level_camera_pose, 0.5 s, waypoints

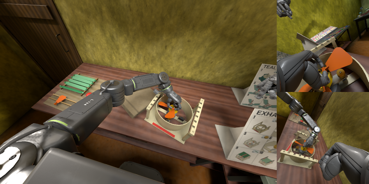R 429 269 212, -12 99 0, -56 -7 83, 0, tips 18 37 68, 14 40 105, 5 37 63, -9 34 55, -19 32 50. L 213 513 308, 7 94 -34, -82 25 52, 5, tips 16 -26 91, 16 -49 92, 6 -38 53, -8 -36 47, -18 -35 43. Base. Head 14 49. Camera 1412, 0 75 66, 100 0 0
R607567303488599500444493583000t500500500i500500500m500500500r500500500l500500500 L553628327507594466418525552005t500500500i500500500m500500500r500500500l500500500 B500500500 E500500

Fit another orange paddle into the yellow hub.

Rt500500501r500500501l500500501 L553630327505594466419524553000t501493497i501508496r500501500
